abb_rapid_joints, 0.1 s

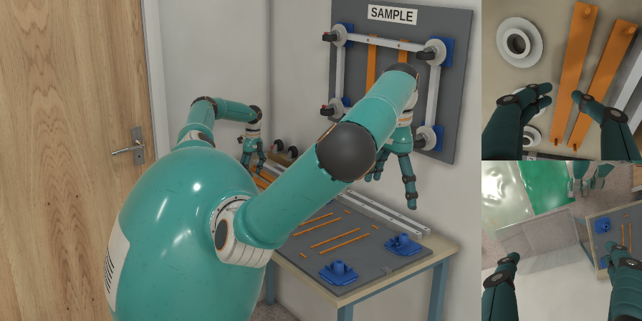R joints -4 140 51 101 139 -95 -46, 366 -243 1192, 0 0 -100, 0 100 0, 126, tips 0 -75 146, 12 74 147, -12 74 147. L joints 69 94 -83 51 -61 71 -10, 394 705 846, -1 -2 -100, 93 36 -2, 29, tips 0 23 146, 12 -22 146, -12 -23 146. Torso joints 445. Base. Camera -267 -1138 1691, 29 88 -38, 95 -33 -3
T_ROB_R: MoveAbsJ [-4.4,139.8,51.1,101.3,138.6,-95.0,-45.8], vmax, fine, tool0;
T_ROB_R: g_MoveTo 126.1;
T_ROB_R: Set_thumb [0.0,-74.9,145.6];
T_ROB_R: Set_index [11.5,73.6,146.7];
T_ROB_R: Set_middle [-11.5,73.6,146.7];
T_ROB_L: MoveAbsJ [68.7,93.8,-82.6,51.4,-60.7,70.5,-9.6], vmax, fine, tool0;
T_ROB_L: g_MoveTo 28.9;
T_ROB_L: Set_thumb [0.0,23.5,145.6];
T_ROB_L: Set_index [11.5,-22.4,146.1];
T_ROB_L: Set_middle [-11.5,-22.7,146.3];
Set_torso [445.1];
Set_base [0.0,0.0,0.0];

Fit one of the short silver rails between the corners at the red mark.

T_ROB_L: MoveAbsJ [68.7,93.7,-82.6,51.4,-60.8,70.5,-9.6], vmax, fine, tool0;
T_ROB_L: g_MoveTo 28.8;
T_ROB_L: Set_thumb [0.0,23.4,145.6];
T_ROB_L: Set_index [11.5,-21.9,146.1];
T_ROB_L: Set_middle [-11.5,-22.2,147.0];
Set_base [0.0,0.5,0.0];
